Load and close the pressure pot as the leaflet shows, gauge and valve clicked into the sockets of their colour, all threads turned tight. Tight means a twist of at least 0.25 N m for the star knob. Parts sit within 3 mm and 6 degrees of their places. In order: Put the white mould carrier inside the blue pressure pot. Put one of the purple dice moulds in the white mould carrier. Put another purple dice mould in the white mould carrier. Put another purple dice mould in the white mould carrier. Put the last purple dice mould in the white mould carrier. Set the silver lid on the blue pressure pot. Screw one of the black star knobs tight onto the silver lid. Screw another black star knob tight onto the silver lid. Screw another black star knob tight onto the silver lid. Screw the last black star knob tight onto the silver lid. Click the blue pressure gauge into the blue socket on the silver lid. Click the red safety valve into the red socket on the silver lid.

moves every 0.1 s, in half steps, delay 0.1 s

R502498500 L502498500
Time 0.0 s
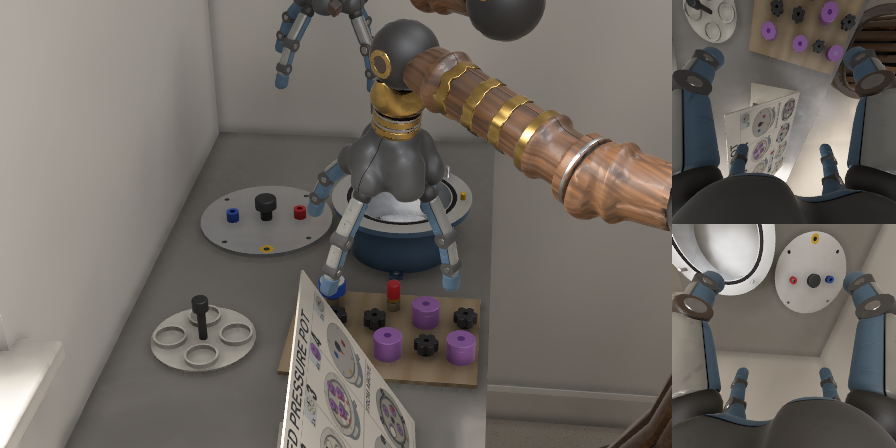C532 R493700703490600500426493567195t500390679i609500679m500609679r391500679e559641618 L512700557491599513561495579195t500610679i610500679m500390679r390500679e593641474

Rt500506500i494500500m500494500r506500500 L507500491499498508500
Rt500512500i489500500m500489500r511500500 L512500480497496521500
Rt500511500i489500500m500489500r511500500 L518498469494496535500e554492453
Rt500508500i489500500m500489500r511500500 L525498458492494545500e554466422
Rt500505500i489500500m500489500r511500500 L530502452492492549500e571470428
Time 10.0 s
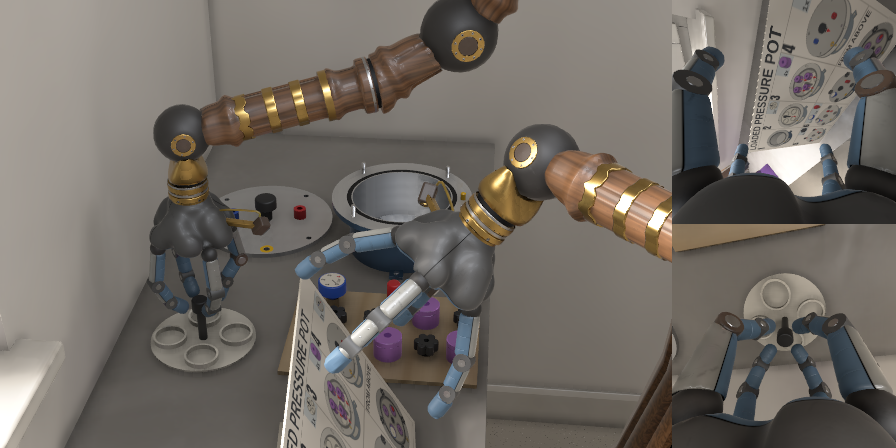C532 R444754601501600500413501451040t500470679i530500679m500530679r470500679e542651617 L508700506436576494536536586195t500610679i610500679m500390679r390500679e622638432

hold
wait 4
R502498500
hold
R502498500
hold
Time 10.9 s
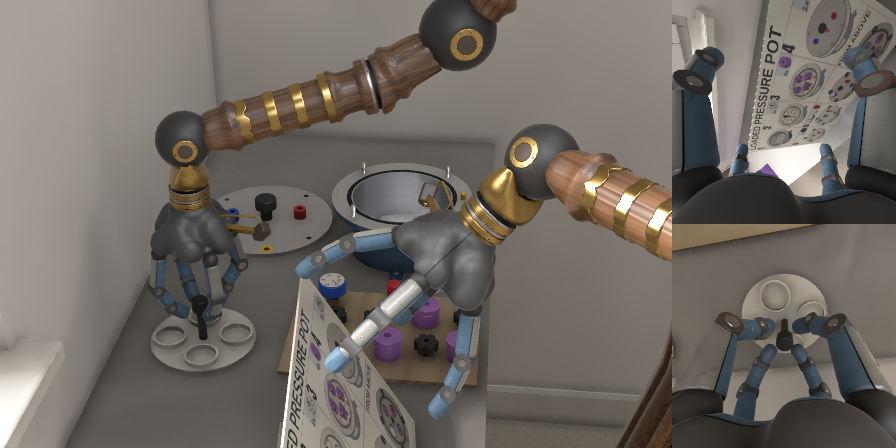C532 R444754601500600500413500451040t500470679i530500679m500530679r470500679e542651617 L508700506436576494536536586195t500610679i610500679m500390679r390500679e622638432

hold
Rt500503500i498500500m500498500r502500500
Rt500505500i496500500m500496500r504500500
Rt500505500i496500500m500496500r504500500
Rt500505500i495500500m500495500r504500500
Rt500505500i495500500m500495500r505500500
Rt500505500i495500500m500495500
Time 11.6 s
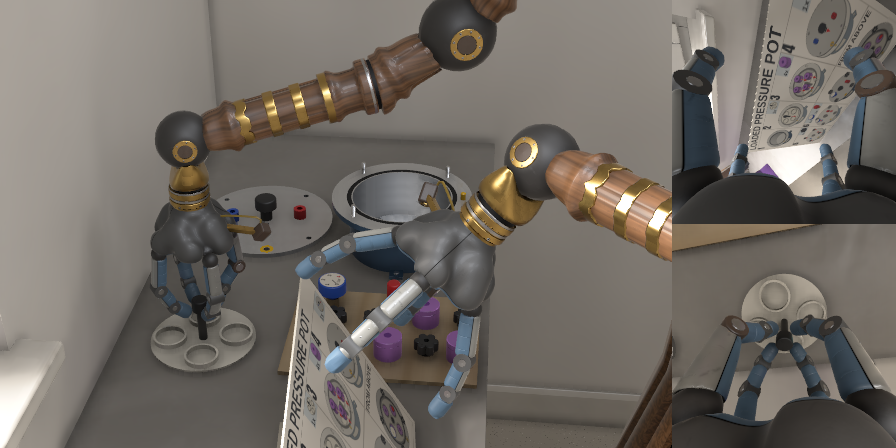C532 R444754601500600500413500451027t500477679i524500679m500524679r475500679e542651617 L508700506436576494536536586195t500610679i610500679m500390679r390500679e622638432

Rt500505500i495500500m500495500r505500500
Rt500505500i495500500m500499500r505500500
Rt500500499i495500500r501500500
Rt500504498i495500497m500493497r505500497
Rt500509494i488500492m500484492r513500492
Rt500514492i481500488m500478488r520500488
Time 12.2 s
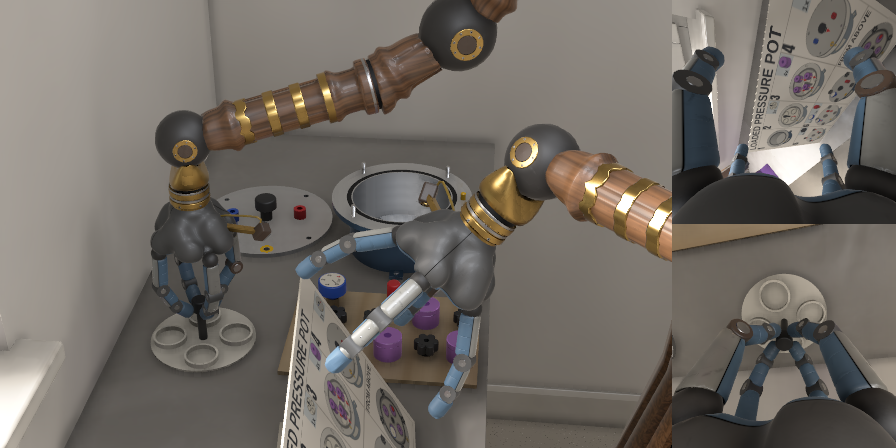C532 R444754601500600500413500451022t500480679i520500680m500522679r478500679e542651617 L508700506436576494536536586195t500610679i610500679m500390679r390500679e622638432

R502494502t500514492i481500488r520500488
R502474502i481500489m500479488r520500489
R504452503
R514430512
R529416522500502500500
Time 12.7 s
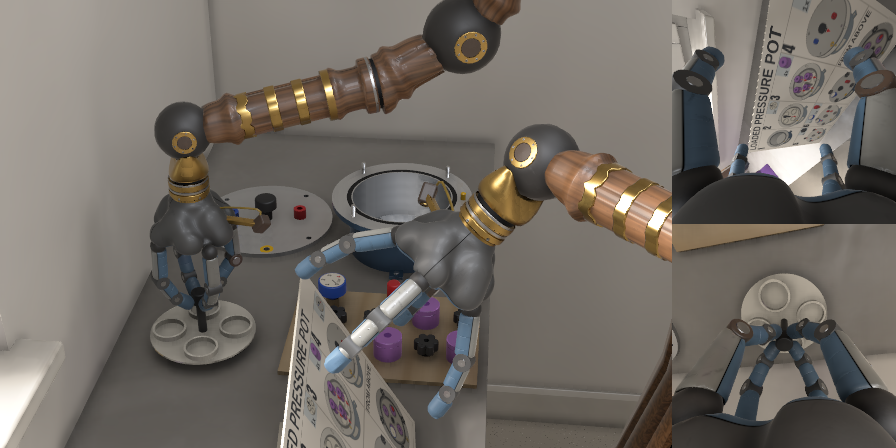C532 R444749601500600500413500451019t500482678i519500678m500521679r480500678e544653617 L508700506436576494536536586195t500610679i610500679m500390679r390500679e622638432

R547414538
R564422554500504498500
R575438565500506498500
R582450570500506498500
R588462571500504498500
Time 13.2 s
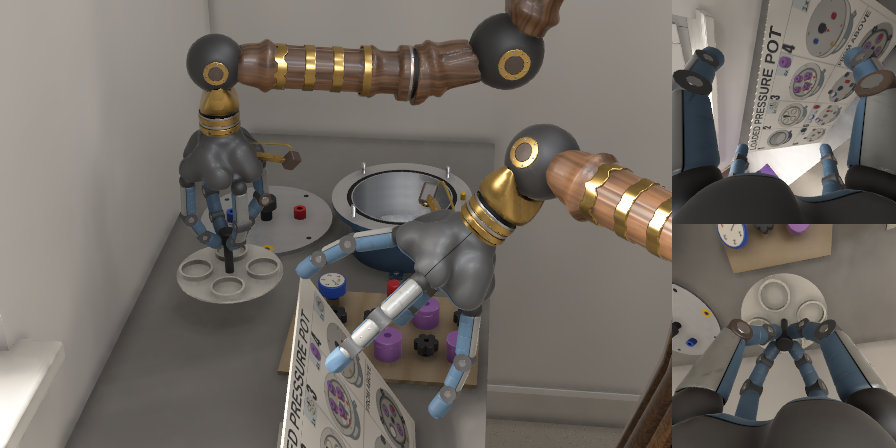C532 R457728612499600500412499453019t500482678i519500678m500521679r480500678e562662622 L508700506436576494536536586195t500610679i610500679m500390679r390500679e622638432

R588468573500504498500
R588470573500506498500
R588470573502506498500
R590470573502506498500
R590470575499506496500
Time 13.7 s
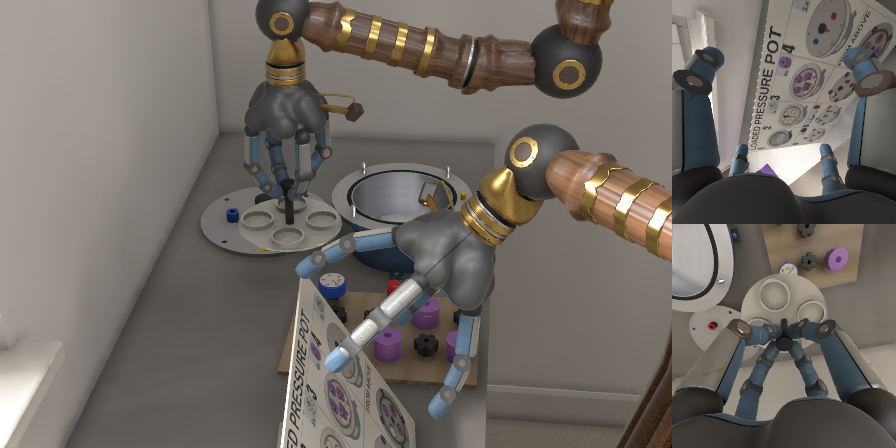C532 R481719632499600500409499457019t500482678i519500678m500521679r480500678e584668627 L508700506436576494536536586195t500610679i610500679m500390679r390500679e622638432

R588470575499504496500
R588470575500504498500
R588470573500506498500
R588472573502506498500
R588478573502506498500
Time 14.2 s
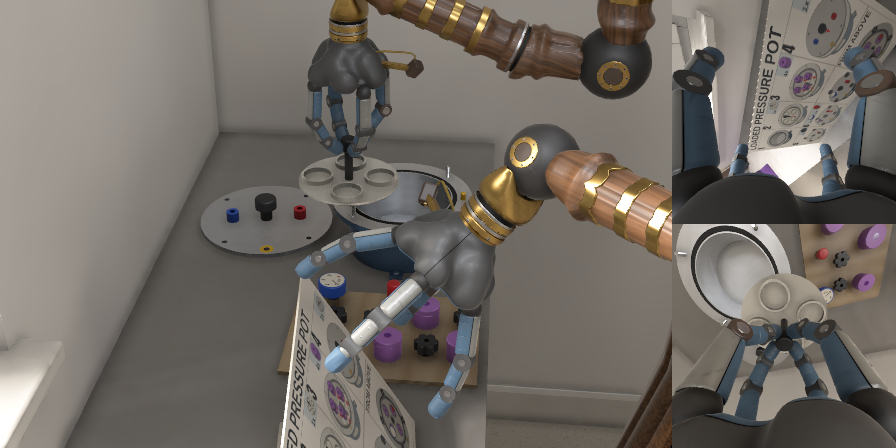C532 R507710654499600499407499463019t500482678i519500678m500521679r480500678e606670630 L508700506436576494536536586195t500610679i610500679m500390679r390500679e622638432

R586492570500506498500
R568520556
R548544540
R527550521502502500500
R509540507502502500500
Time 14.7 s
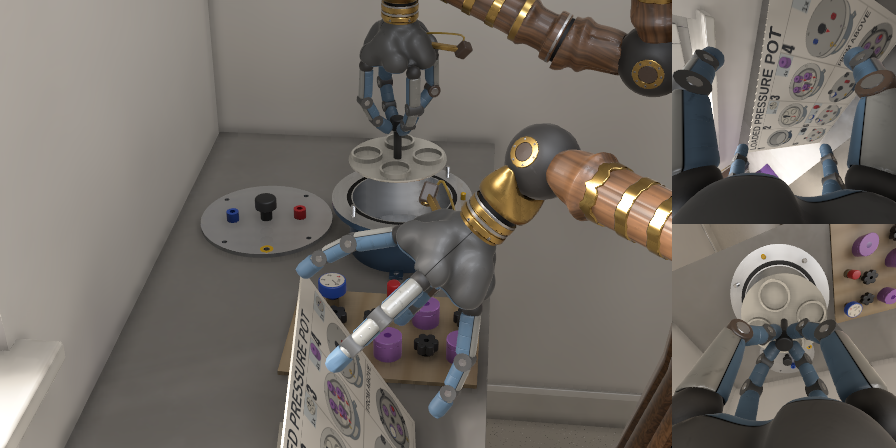C532 R525714669500600499406500466019t500482678i519500678m500521679r480500678e618669629 L508700506436576494536536586195t500610679i610500679m500390679r390500679e622638432

R502522500
hold
hold
hold
R504516499
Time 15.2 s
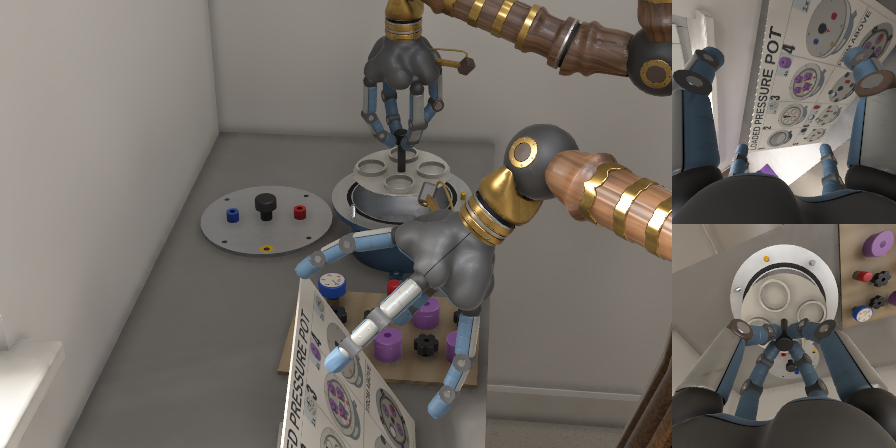C532 R525718669500600500406500466019t500482678i519500678m500521679r480500678e619669629 L508700506436576494536536586195t500610679i610500679m500390679r390500679e622638432

R504532499
R502534500500502500500
R502530500
R502528502
R502526502
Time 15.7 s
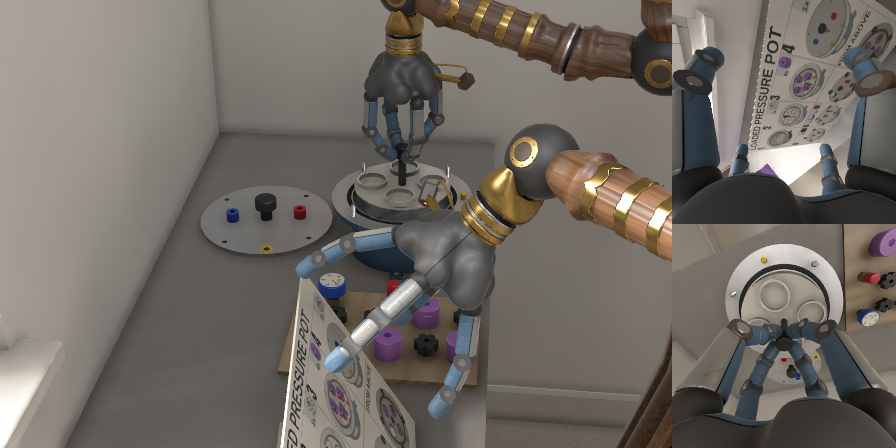C532 R525726669500600500406500467019t500482678i519500678m500521679r480500678e620668629 L508700506436576494536536586195t500610679i610500679m500390679r390500679e622638432

R502528500
R502534500
R502542502
R502548502
R502550500
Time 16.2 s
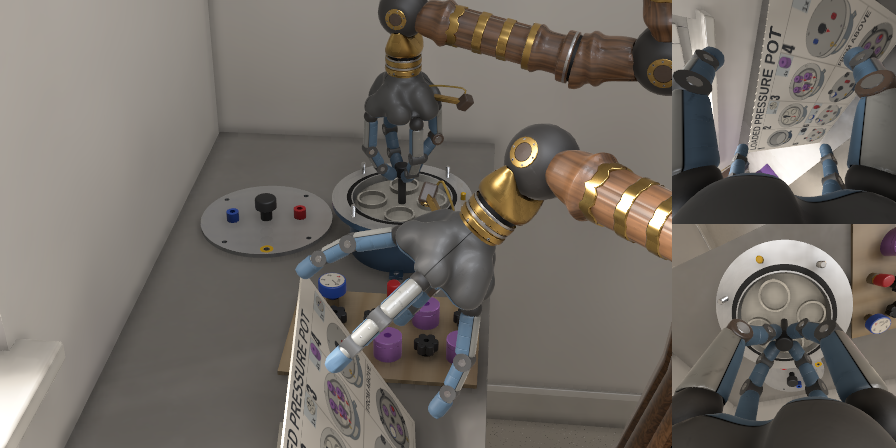C532 R525737669501600500406500467019t500482678i519500678m500521679r480500678e621668629 L508700506436576494536536586195t500610679i610500679m500390679r390500679e622638432

R502548500500500502500t500513493m499479488
R502544502
R502540502
R502530500
R502520500
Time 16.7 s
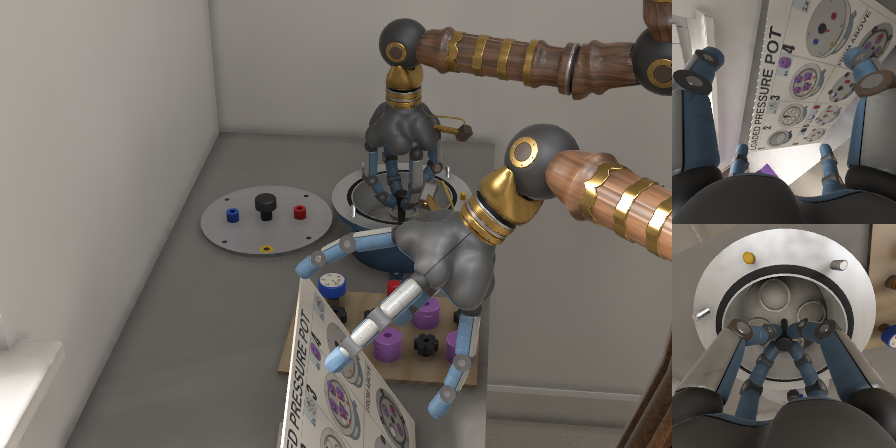C532 R525750669500600500406500467019t500482678i519500678m500521679r480500678e621668629 L508700506436576494536536586195t500610679i610500679m500390679r390500679e622638432

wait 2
R502500502
hold
Rt500510495i486500492m499484491r515500492
Rt500503499i495500498m500494498r505500498
Rt500499500i501500500m500501500r499500500
Rt500499500i501500500m500501500r499500500
Rt500498499i502500499m500502499r498500499
Rt500498499i502500499m500502499r498500499
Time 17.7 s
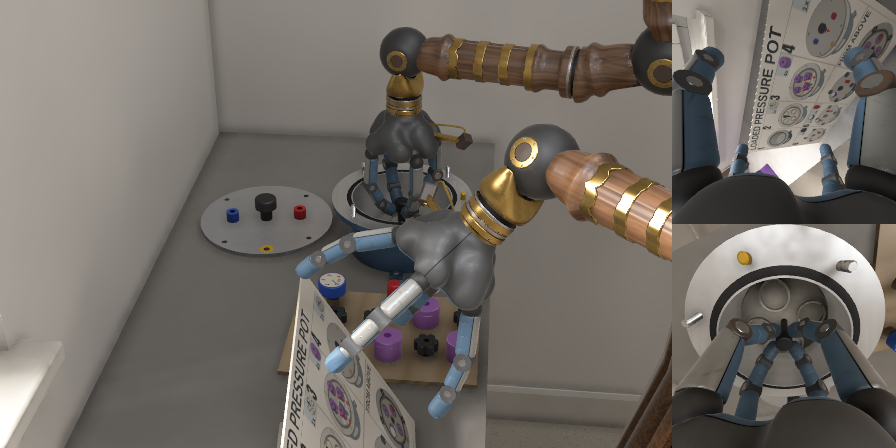C532 R525751669500600500406500467023t500480679i521500679m500522679r478500679e621668629 L508700506436576494536536586195t500610679i610500679m500390679r390500679e622638432

Rt500494500i506500500m500506500r494500500
R500500500t500493501i507500501m500506501r494500501
Rr496500501
hold
R502496502t500499500
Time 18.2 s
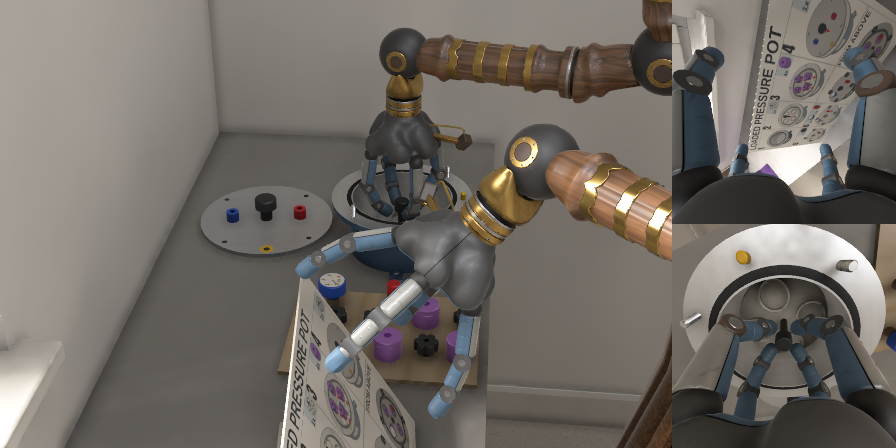C532 R525752669500600500406500467036t500472679i527500679m500528679r472500679e621668629 L508700506436576494536536586195t500610679i610500679m500390679r390500679e622638432

R502484502
R502468500
R502452500
R502446502
R502448502
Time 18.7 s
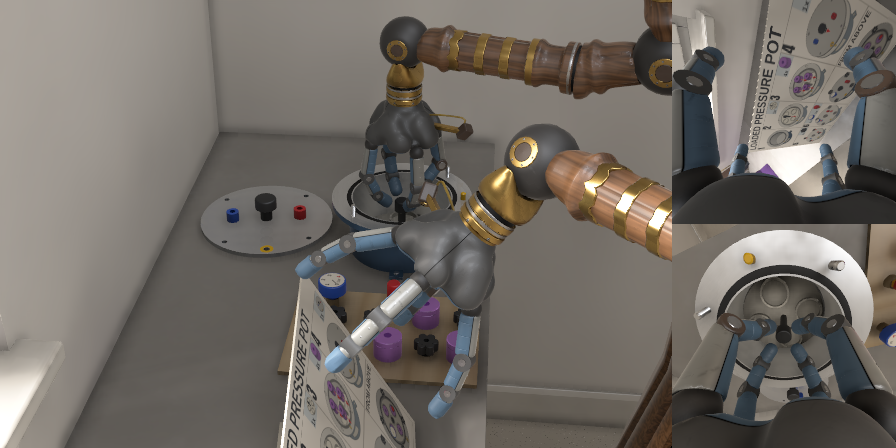C532 R525745669500600500406500467038t500472679i528500679m500529679r472500679e621668629 L508700506436576494536536586195t500610679i610500679m500390679r390500679e622638432

R502456500r499500500
R502476500
R500492502
hold
hold
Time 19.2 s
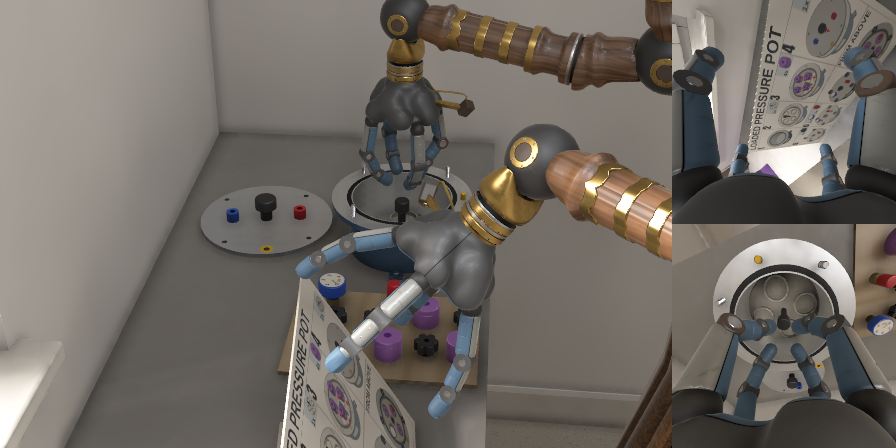C532 R525736669500600500406500467038t500472679i528500679m500529679r471500679e622668629 L508700506436576494536536586195t500610679i610500679m500390679r390500679e622638432

hold
hold
Rt500495499i504500500m500504500r496500500
Rt500489503r491500503
Rt500487504m500504500r491500503
Rt500487504i504500500m500504500r491500503
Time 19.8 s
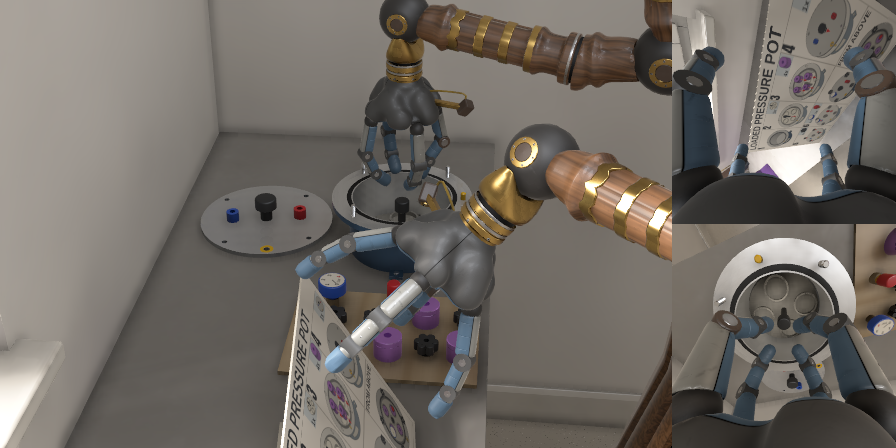C532 R525736669500600500406500467049t500464680i532500679m500532679r465500680e621668629 L508700506436576494536536586195t500610679i610500679m500390679r390500679e622638432

Rt500487503m500504500r491500503
Rt500486502i504500499m500504499r491500502
Rt500486502i504500499m500504499r491500502
Rt500486501i504500499m500504499r491500502
Rt500486501i505500500m500504500r491500502
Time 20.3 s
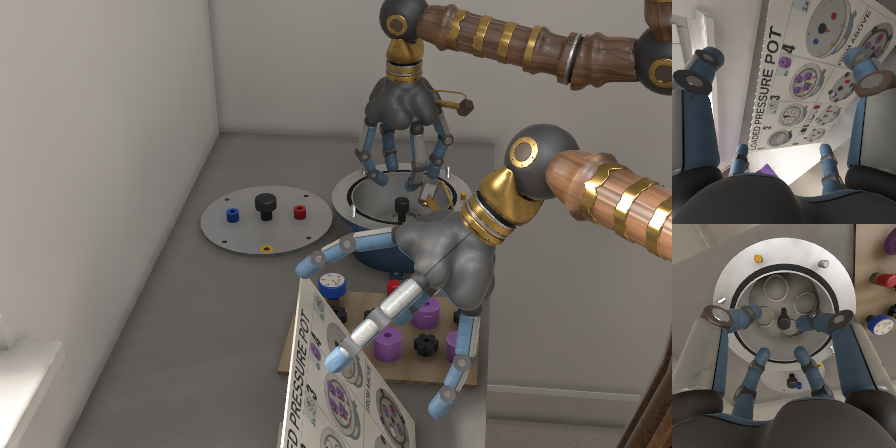C532 R525736669500600500406500467079t500440685i537500678m500538678r451500684e621668629 L508700506436576494536536586195t500610679i610500679m500390679r390500679e622638432

Rt500486500i505500500m500505500r491500501
Rt500486500i506500501m500505500r491500501
Rt500486499i506500501m500505500r491500501
R502496500t500486499i506500501m500506501r491500501
R502480498500498500500t500486498i506500501m500506501r490500501
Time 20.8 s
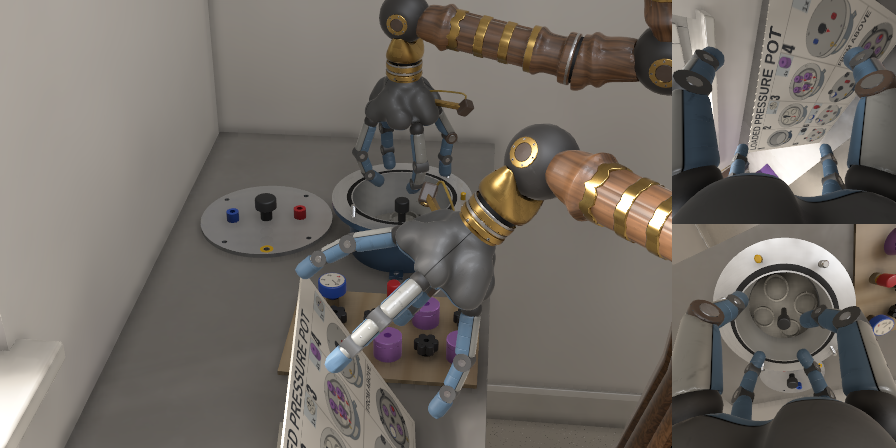C532 R525736669500600500406500467105t500419685i544500678m500544678r439500686e621668629 L508700506436576494536536586195t500610679i610500679m500390679r390500679e622638432

R503462492500490500500t500486497i506500500m500506500r490500500
R502464466502466504500t500486497i505500500m500505500r490500500
R502480435505440507500t500486496r490500500
R501502415513422521500t500486495r490500499
R504520409519414534500t500486495r490500499
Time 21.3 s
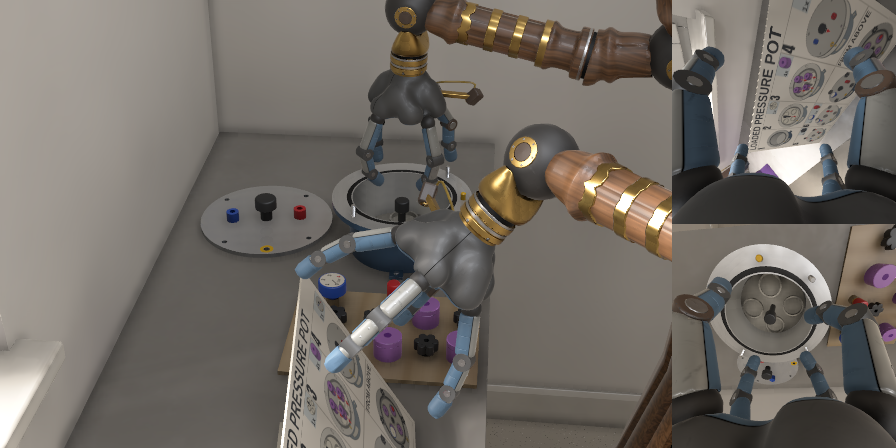C532 R525730656492600504427497432138t500394679i552500679m500552679r422500687e632666630 L508700506436576494536536586195t500610679i610500679m500390679r390500679e622638432

R508526408522414542500t500487495r490500499
R506526408522416544500t500487494r490500498
R502526409516414516500t500487493r490500498
R496526408511414476500t500487493r490500498e443520542
R488528409510412456500t500488492r490500498e385544519
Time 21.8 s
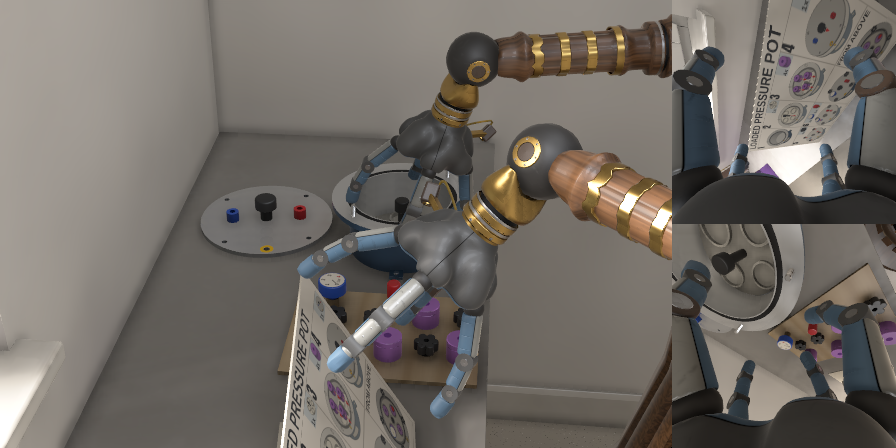C532 R526737633469595503494501400157t500375671i552500679m500552679r408500685e652658641 L509700506436576494536536586195t500610679i610500679m500390679r390500679e622638432

R488528405510410452500t500488492r491500497
R492530408507416463500t500489492r491500497
R498530422503428479500t500493495r491500497
R503532445501450492500t500495496r491500497
R505534473500474498500t500496497r491500496
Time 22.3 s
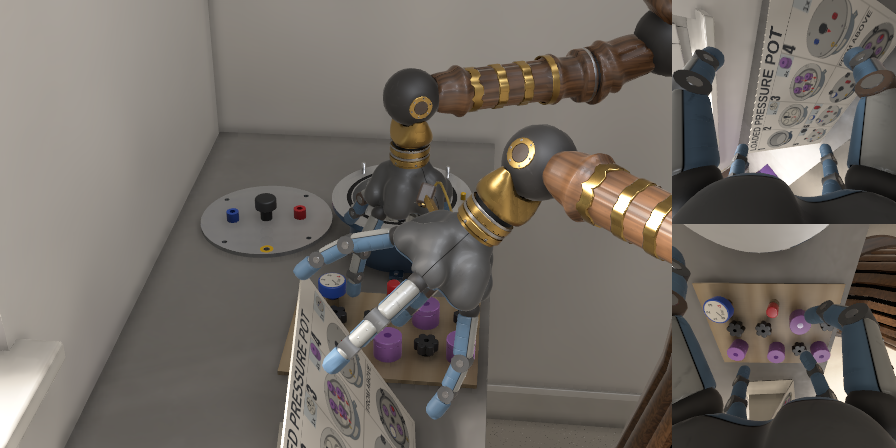C532 R524745610499600500565500424174t500359660i552500679m500552679r394500681e625667642 L508700506436576494536536586195t500610679i610500679m500390679r390500679e622638432

R503526492498490500500r491500496
R500510500498498500500t500497498r491500496
Rt500497498r491500496
Rt500497498r492500496
R502500500t500497497r493500496
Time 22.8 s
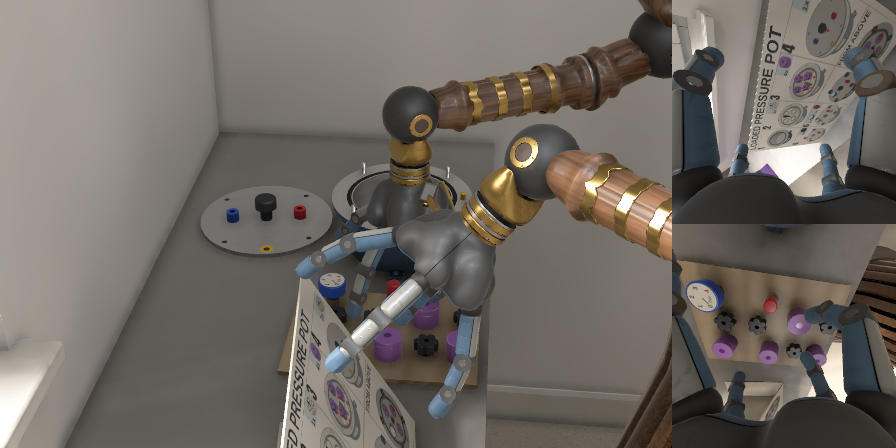C532 R524750607500600500570500429180t500353656i552500679m500552679r379500674e622667642 L508700506436576494536536586195t500610679i610500679m500390679r390500679e622638432

R502510500t500497497r494500496
R502526502t500500499r494500496
R501538504t500504502r494500496
R501544504t500505503r493500496
R500542502t500505503r494500496
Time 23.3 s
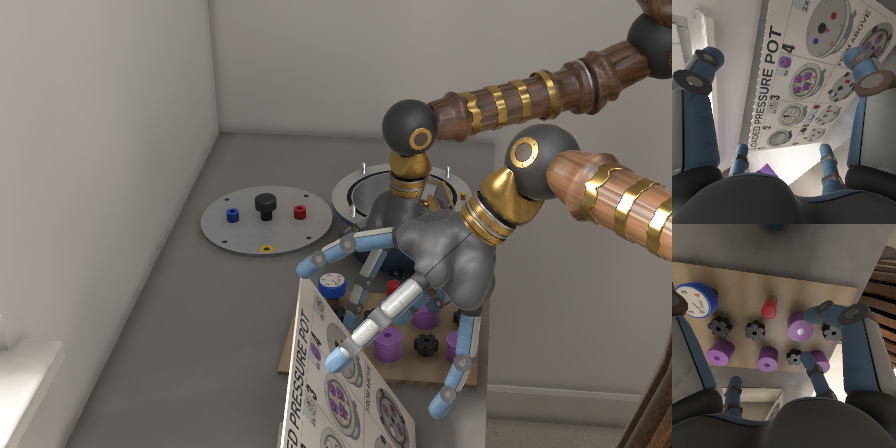C532 R524757608500600500570500429178t500354656i552500679m500552679r370500668e621667641 L508700506436576494536536586195t500610679i610500679m500390679r390500679e622638432

R500532502t500504502r495500496
R502518502r496500496
R502506502r495500496
Rr494500495
R502500502
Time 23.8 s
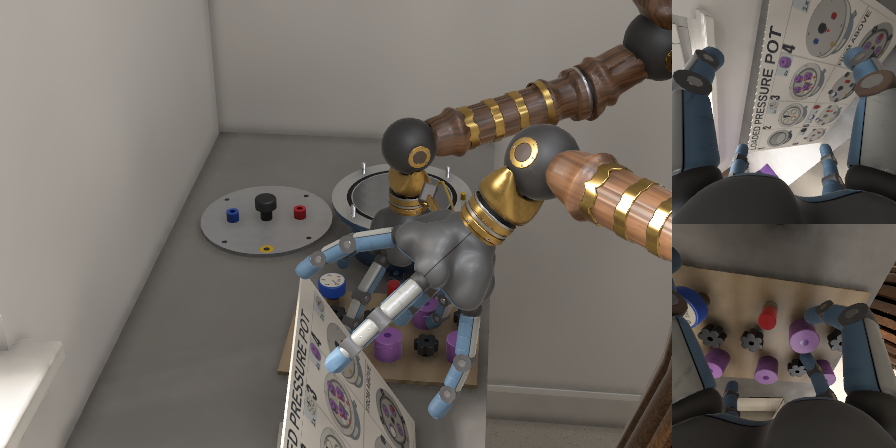C532 R524762608500600500570500429174t500358658i552500679m500552679r363500662e620668640 L508700506436576494536536586195t500610679i610500679m500390679r390500679e622638432

Rr497500498
hold
Ri496500501m500496501
hold
Ri496500501m500496501
Ri494500500m500495500
Ri494500499m500494499
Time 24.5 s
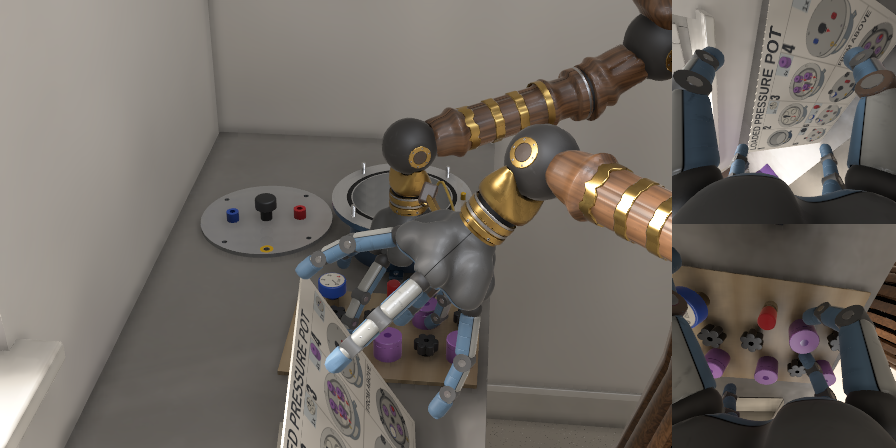C532 R524762608500600500570500429170t500358658i548500680m500548680r359500660e620668640 L508700506436576494536536586195t500610679i610500679m500390679r390500679e622638432

Ri493500499m500494499
Ri495500499m500494499
Ri495500499m500494499
Ri494501499
Ri494502499m502495499
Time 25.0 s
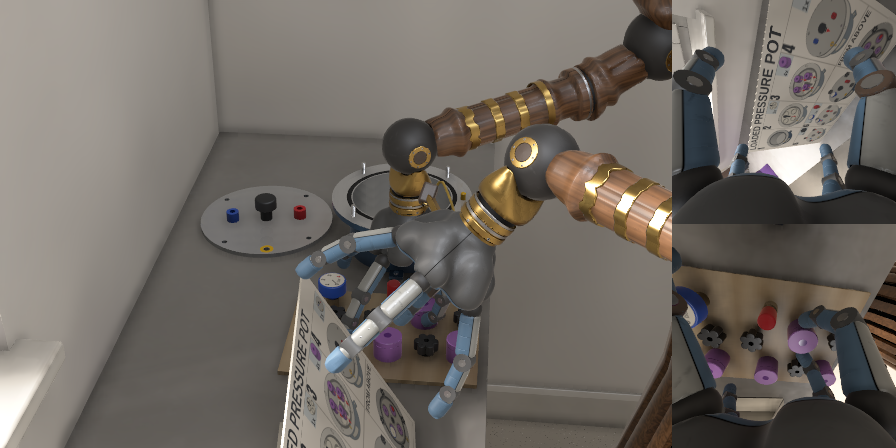C532 R524762608500600500570500429164t500358658i542499679m499542679r359500660e620668641 L508700506436576494536536586195t500610679i610500679m500390679r390500679e622638432

Ri494503499m504495500
Ri495504499m505495500
Ri495505498m506495499
R502494502i495506498m506494498
R502476502
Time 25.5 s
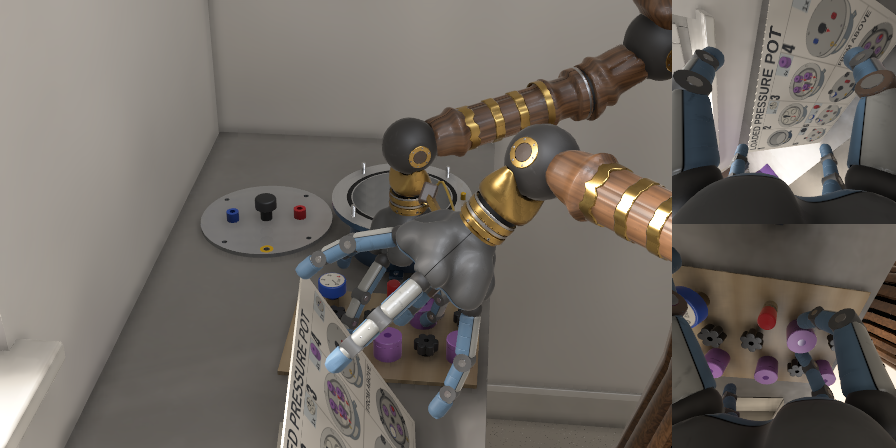C532 R524762608500600500570500429163t500358658i540499679m500541680r359500660e620668641 L508700506436576494536536586195t500610679i610500679m500390679r390500679e622638432

R501456504
R496434515500502500500
R492422531
R485420554500504500500
R478428578500506500500
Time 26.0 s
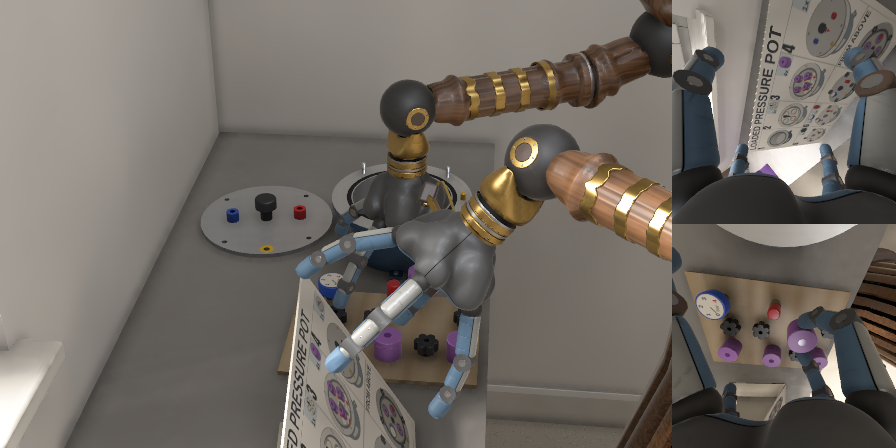C532 R523747612500600500569500428163t500358658i541500679m500541680r359500660e623667642 L508700506436576494536536586195t500610679i610500679m500390679r390500679e622638432

R476442592500506498500
R472454598502506498500
R471464603502506500500
R471470603502508500500
R471474605502508500500
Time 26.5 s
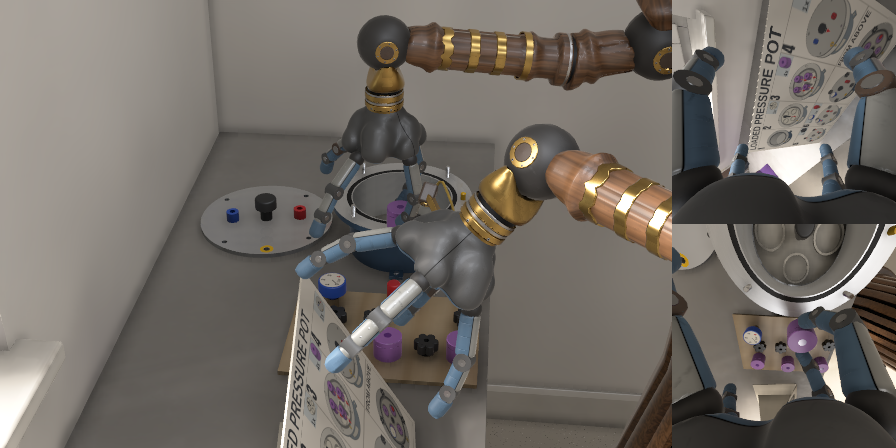C532 R515733638500600500565500424163t500358658i541500679m500541680r359500660e620668641 L508700506436576494536536586195t500610679i610500679m500390679r390500679e622638432

R471474605502506500500
R471480605502508500500
R472490598502508500500
R478512581502506500500
R483534559
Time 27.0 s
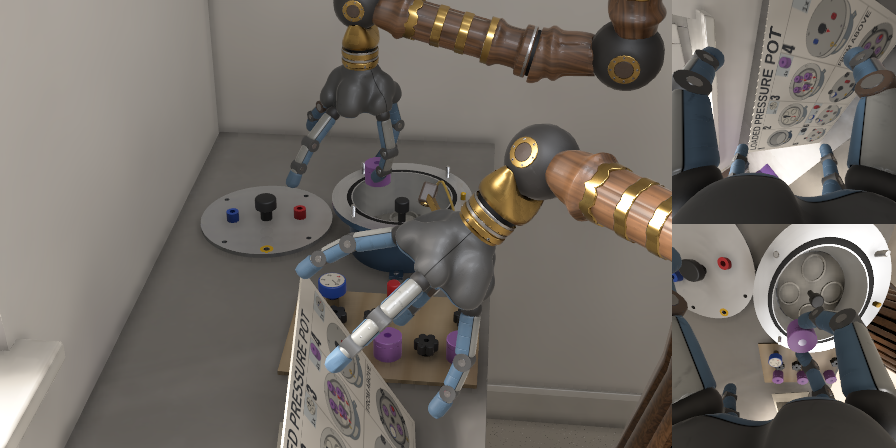C532 R507729666501600499560499420163t500358658i541500679m500541680r359500660e607669636 L508700506436576494536536586195t500610679i610500679m500390679r390500679e622638432

R492540531502502502500
R499536508
R502520500
hold
hold
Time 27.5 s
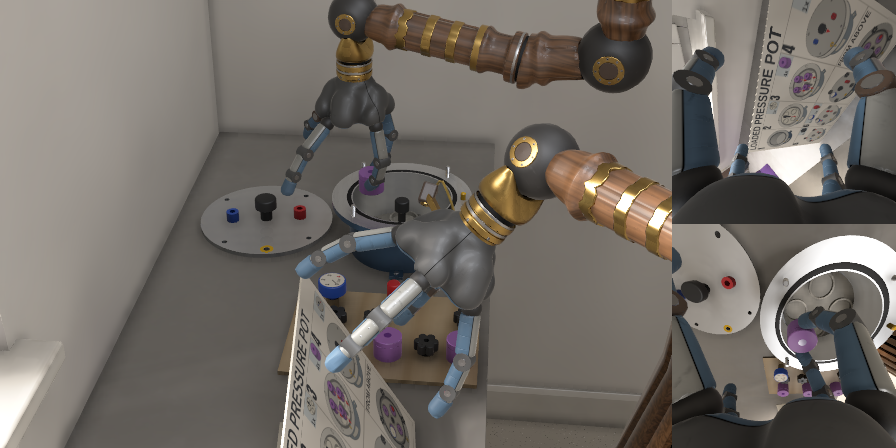C532 R505737671500600500559500419163t500358658i541500679m500541680r359500660e602669635 L508700506436576494536536586195t500610679i610500679m500390679r390500679e622638432

hold
R502518500
R502540500502500500500
R504554501
R502560502
